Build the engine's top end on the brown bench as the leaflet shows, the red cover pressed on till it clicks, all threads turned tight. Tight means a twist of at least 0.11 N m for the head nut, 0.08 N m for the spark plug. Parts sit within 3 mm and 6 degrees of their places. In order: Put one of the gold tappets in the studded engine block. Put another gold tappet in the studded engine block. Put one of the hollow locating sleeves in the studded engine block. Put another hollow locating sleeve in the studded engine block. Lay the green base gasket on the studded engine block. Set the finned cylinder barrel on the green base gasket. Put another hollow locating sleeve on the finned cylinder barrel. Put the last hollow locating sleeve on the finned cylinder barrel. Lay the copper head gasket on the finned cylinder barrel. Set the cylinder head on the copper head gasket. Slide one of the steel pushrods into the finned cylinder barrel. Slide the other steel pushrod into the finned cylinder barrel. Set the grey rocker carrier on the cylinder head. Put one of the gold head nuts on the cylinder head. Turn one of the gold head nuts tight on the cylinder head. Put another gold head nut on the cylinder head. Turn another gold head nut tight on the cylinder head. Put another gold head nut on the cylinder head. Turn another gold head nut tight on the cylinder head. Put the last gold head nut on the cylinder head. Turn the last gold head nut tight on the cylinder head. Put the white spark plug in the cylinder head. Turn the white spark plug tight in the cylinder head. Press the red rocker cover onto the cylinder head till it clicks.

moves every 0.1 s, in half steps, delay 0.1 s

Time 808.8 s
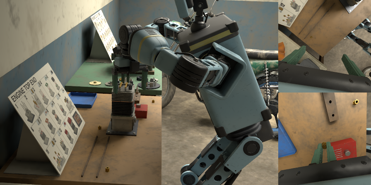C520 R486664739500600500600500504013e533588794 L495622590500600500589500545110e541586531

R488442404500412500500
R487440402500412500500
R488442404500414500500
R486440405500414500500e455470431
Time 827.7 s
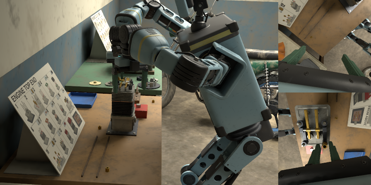C520 R479638684500600499402500479025e516559748 L495622590500600500589500545110e541586531

R500500500500390500500e489526515
R500502500500388500500
R500500500500386500500e490526512
R500500500500386500500
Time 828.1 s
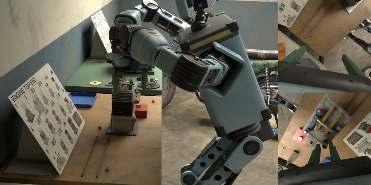C520 R479639684500600499449500414025e513565751 L495622590500600500589500545110e541585531

R500500500500386500500e491526510
R500502500500386500500
R500500500500386500500e494520507
R500500500500386500500
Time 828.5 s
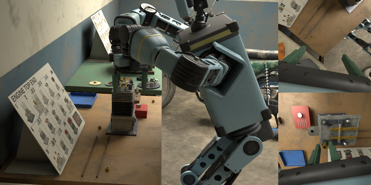C520 R479639684500600499534499406025e511570754 L495622590500600500589500545110e541586531

R500500500500386500500e493520505
R500500500500386500500
R500500500500386500500e495518504
R500502500500386500500
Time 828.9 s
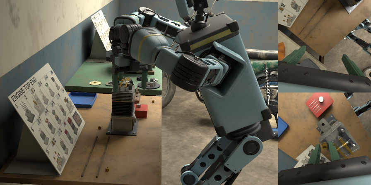C520 R479638684500600499594500465025e510575755 L495622590500600500589500545110e541585531

R500498500500386500500e495520504
R500500500500388500500
R500500500500388500500e496514501
R500500500500386500500
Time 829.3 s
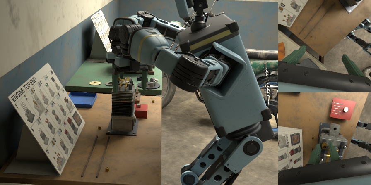C520 R479639684501600500587500549025e509579756 L495622590500600500589500545110e541586531

R500500500500386500500e496514501
R500502500500386500500
R500500500498386501500e496510501
R500502500500386500500
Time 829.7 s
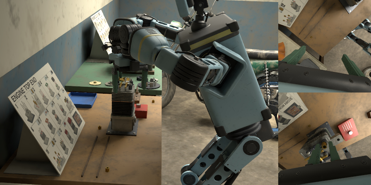C520 R479638684500600500518500598025e508583756 L495622590500600500589500545110e541586531

R499498498500386500500
R501498497500394500500e498510501
R500500500500434500500
R500502500500478500500
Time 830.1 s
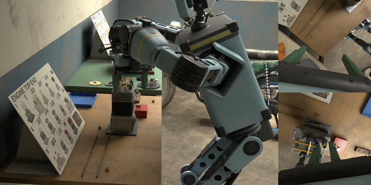C520 R479638684500600500442500582025e507585756 L495622590500600500589500545110e541586531

R500502500
hold
R500500500500500500475
hold
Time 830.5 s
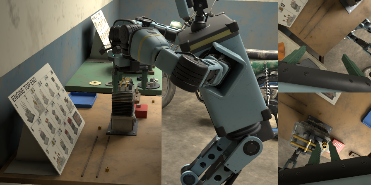C520 R479639684500600500439500579025e507585756 L495622590500600500589500545110e541586531

hold
hold
R500500500500508500500
R500500500500548500500
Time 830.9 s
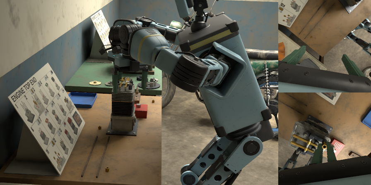C520 R479639684500600500439500580013e507585756 L495622590500600500589500545110e541586531

R500500500500592500500e503490503
R500500500500610500500
R500500500500614500500e502484499
R500500500500614500500
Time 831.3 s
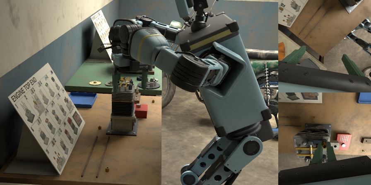C520 R479639684500600500503500600013e508583756 L495622590500600500589500545110e541586531

R501500502500614500500e503484497
R501500502500614500500
R501500502500614500500e506478500
R501500502500614500500
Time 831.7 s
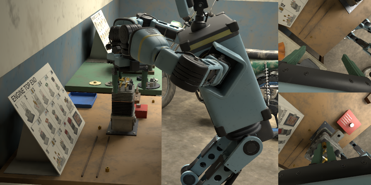C520 R479639684500600499579500562013e509579756 L495622590500600500589500545110e541586531

R501500502502614499500
R501500502502614499500e504480494
R501500502502614499500
R501500502500614500500e506476493
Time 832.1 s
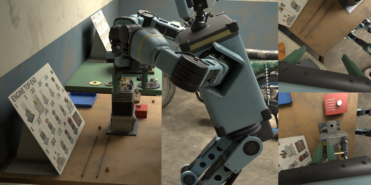C520 R479639684500600499598500480013e510575755 L495622590500600500589500545110e541585531

R501498502500614500500
R503498501499614498500
R503498501499614498500e508474493
R503498501502614499500
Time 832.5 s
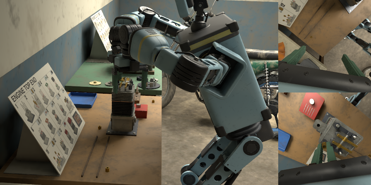C520 R479639684500600499547499412013e511570753 L495622590500600500589500545110e541585531

R503498501502614499500
R503498501499614498500e509474490
R503498501499614498500
R503498501502614499500
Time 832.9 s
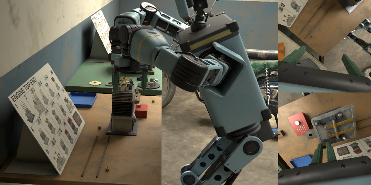C520 R479639684500600499463499407013e513565751 L495622590500600500589500545110e541586531

R503498501502614499500e510474486
R503498501500614500500e513468482
R503498501500606500500
R503498501500566500500
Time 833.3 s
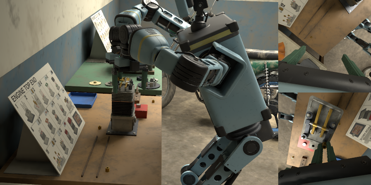C520 R479639684500600499405500468013e515559748 L495622590500600500589500545110e541586531

hold
hold
hold
R503498501500500500512
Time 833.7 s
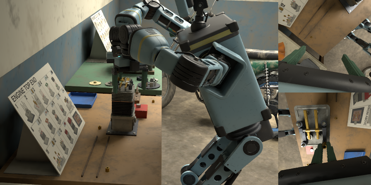C520 R479639684500600499401500487013e516558748 L495622590500600500589500545110e541586531

hold
hold
hold
R497500499500472500500e497504499
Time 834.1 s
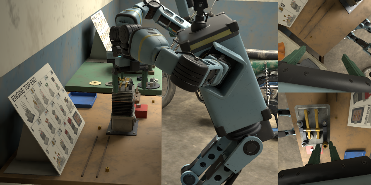C520 R479638684500600499401500487025e516558748 L495622590500600500589500545110e541586531

R499500498500426500500
R500500500500396500500e488526513
R501502502500388500500
R500502500500386500500e490526512
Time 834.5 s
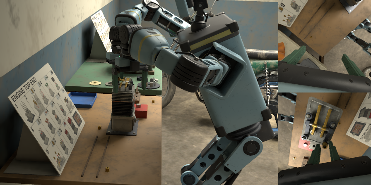C520 R479638684500600499425499434025e514563751 L495622590500600500589500545110e541585531

R500502500500386500500
R500498500500386500500
R500500500500386500500e492522507
R498500501500386500500
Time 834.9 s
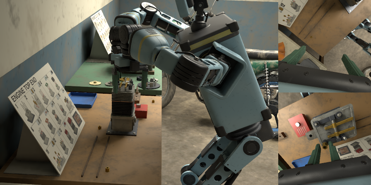C520 R479638684500600499502499400025e512569753 L495622590500600500589500545110e541585531

R500500500500386500500
R500502500500388500500e493522505
R500502500500386500500
R500500500500386500500e495518504
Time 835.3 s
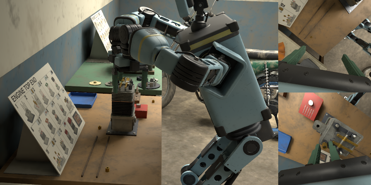C520 R479639684500600499578499437025e510574755 L495622590500600500589500545110e541586531

R500500500500386500500
R500500500500386500500e494518502
R500500500500386500500
R500500500498386501500e497514503
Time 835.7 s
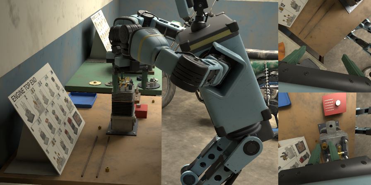C520 R479638684500600500598500519025e509578755 L495622590500600500589500545110e541585531

R500502500500386500500
R500498500501386502500e497516503
R501500497500386500500e496512501
R500500500500388500500
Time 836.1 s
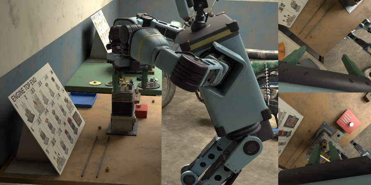C520 R479639684500600500548500588025e508582756 L495622590500600500589500545110e541586531

R500500500500386500500e496510501
R500502500500386500500
R500500500500386500500e499512503
R500500500500412500500
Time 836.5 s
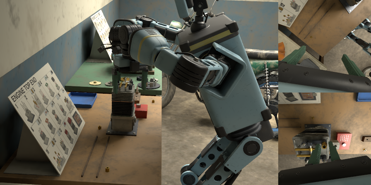C520 R479639684500600500464500593025e508585756 L495622590500600500589500545110e541585531

R500502500500458500500
R500504500
hold
hold
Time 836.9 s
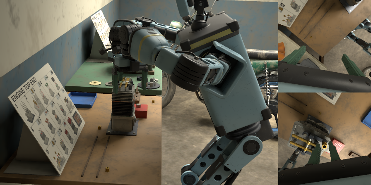C520 R479639684500600500439500579025e507585756 L495622590500600500589500545110e541585531

R500500500500502500475
hold
hold
R500500500
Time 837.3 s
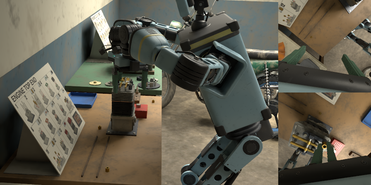C520 R479639684500600500439500579013e507585756 L495622590500600500589500545110e541585531

R500500500500526500500
R500500500500570500500
R500500500500602500500e503488503
R500500500500612500500
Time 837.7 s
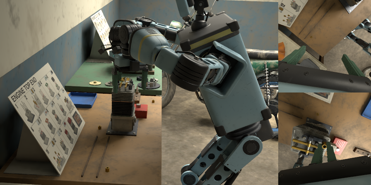C520 R479639684500600500471500596013e508584756 L495622590500600500589500545110e541585531

R500500500500612500500e502482499
R499500503500612500500
R499500503500614500500e503484497
R499500503500614500500
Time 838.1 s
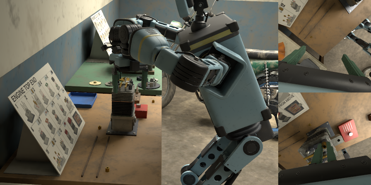C520 R479639684500600499553500585013e508581756 L495622590500600500589500545110e541585531

R499500503502612499500e506480498
R501500502502612499500
R501500502502614499500
R501500504502614499500e505478496
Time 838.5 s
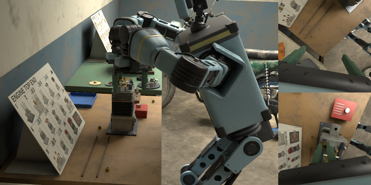C520 R479639684500600499599500514013e509578755 L495622590500600500589500545110e541586531

R501500504502612499500
R501500504502612499500e507476495
R501500504502614499500
R503500503502614499500
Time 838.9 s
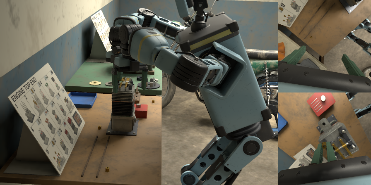C520 R478639684500600499575500434013e510573754 L495622590500600500589500545110e541586531

R503498503499612498500e508474493
R503498503499612498500
R503498501502612499500
R503498501502612499500e508474488
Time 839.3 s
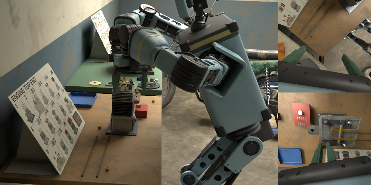C520 R478639684500600499499499400013e512568753 L495622590500600500589500545110e541586531

R503498501499614498500
R503498501499614498500e510472488
R503498501500612500500
R503498501502612499500
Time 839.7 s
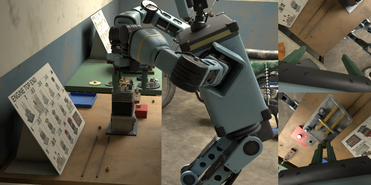C520 R478639684500600499423499436013e514562750 L495622590500600500589500545110e541586531

R503498501502588499500e510476486
R502498499500544500500
hold
hold
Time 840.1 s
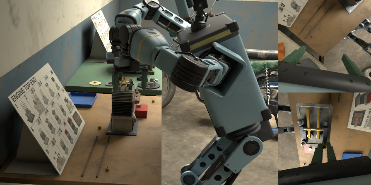C520 R479639684500600500402500481013e515559748 L495622590500600500589500545110e541586531

hold
R502498499500500500512
hold
hold
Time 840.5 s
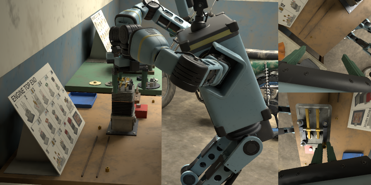C520 R479639684500600500402500481025e515559748 L495622590500600500589500545110e541586531

hold
hold
hold
R503472507500496500500
R512446521500490500503
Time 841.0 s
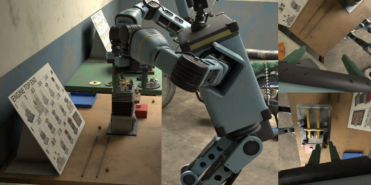C520 R479636685500600500402500480025e516558749 L495622590500600500589500545110e541586531

R532460552500474500500
R552492581500456500500e531514595
R557516596500446500500e535532611
R558530598502444499500e541534604
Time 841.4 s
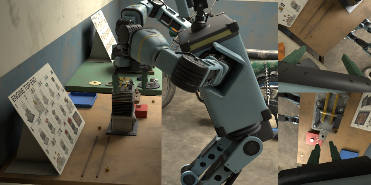C520 R488633700499600499412499453028e523560768 L495622590500600500589500545110e541586531

R558544592501444497500e546536594
R554556587501444497500e547542587
R550564584500446500500
R549568580500446500500
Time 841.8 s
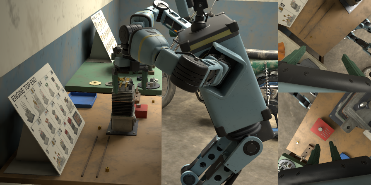C520 R500644720499600500440499420028e534569788 L495622590500600500589500545110e541586531

R550574577502446499500
R548574576502446499500e559576566
R548574576500446500500e573576564
R548574576500446500500e584574558
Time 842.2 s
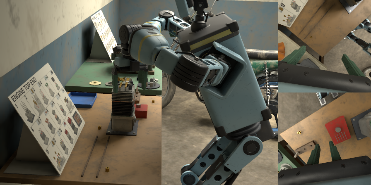C520 R511661738500600500477500403028e548585803 L495622590500600500589500545110e541585531

R548574576500446500500e590576547 Le498502501
R548574576502446499500e598572538
R546574577503448501500
R545572575501450502500
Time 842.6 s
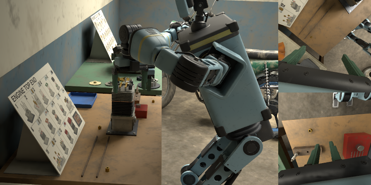C520 R522678755500600500518500402028e569600812 L495622590500600500589500545110e541586531

R538558561500458500500
R529542543502468499500
R515522522502482499500
hold
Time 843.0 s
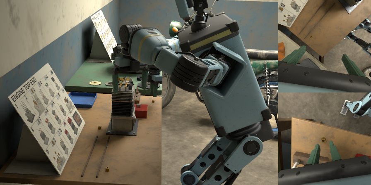C520 R528687765500600501541501409028e581604814 L495622590500600500589500545110e541586531

R500500500500500500500
hold
R498502501
R498518501500504500500
R498536501500508500500
R498540501500506500500
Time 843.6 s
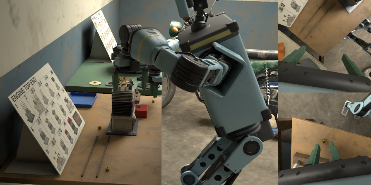C520 R528690766500600501540500408028e579604813 L495622590500600500589500545110e541586531

R500534500
R500520500
hold
hold
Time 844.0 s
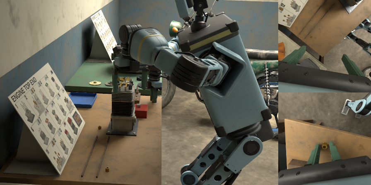C520 R528696766500600501538501408028e577605813 L495622590500600500589500545110e541586531

R500500500500502500472
hold
hold
hold
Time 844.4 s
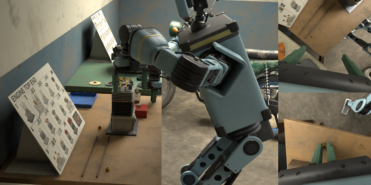C520 R528696766500600501537501407013e577605813 L495622590500600500589500545110e541586531

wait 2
R494478483500482500500
R487454464500464500500
R480438441500442500500
R474432424500424500500
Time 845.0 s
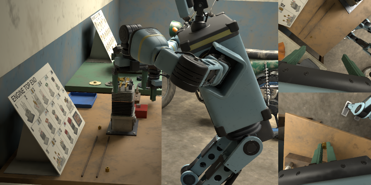C520 R526689760500600500554501416013e571603813 L495622590500600500589500545110e541586531

R469428418500418500500
R471428417500416500500
R471426417500414500500
R471426417499414498500
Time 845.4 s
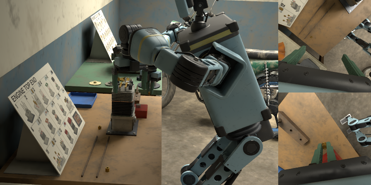C520 R519673742499600500594501465013e552597807 L495622590500600500589500545110e541586531

R470426415499414498500
R470426415500414500500
R469426418500416500500
R469428416498416501500
